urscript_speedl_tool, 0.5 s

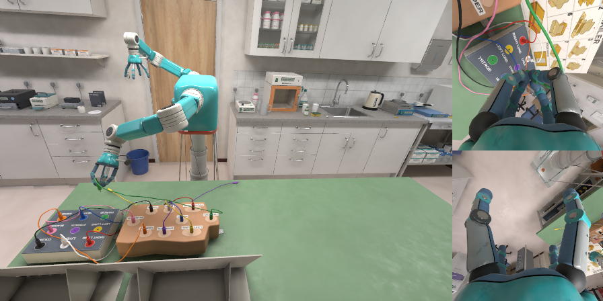R -572 231 1437, 1 100 0, 8 0 -100, 126, tips 0 -73 123, 72 0 123, 0 72 123, -72 0 123. L -477 534 678, -14 75 -65, 57 -48 -67, 2, tips 0 11 120, 4 0 123, 0 -5 122, -14 0 122. Base. Camera 1625, 2 47 88, 100 -5 0

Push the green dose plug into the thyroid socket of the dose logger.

speedl(in_tool([-0.001, 0.000, 0.000, 0.00, 0.00, 0.00]), a=5) # right
rq_move(0) # right
set_thumb([0.000, 0.000, 0.000]) # right
set_index([0.000, 0.000, 0.000]) # right
set_middle([0.000, 0.000, 0.000]) # right
set_ring([0.000, 0.000, 0.000]) # right
speedl(in_tool([0.075, -0.137, 0.150, 0.00, 0.00, -0.01]), a=5) # left
rq_move(255) # left
set_thumb([0.000, -0.005, -0.005]) # left
set_index([-0.005, 0.000, -0.011]) # left
set_middle([0.000, 0.005, -0.011]) # left
set_ring([0.007, 0.000, -0.009]) # left
set_base([0.000, 0.000, 0.000])
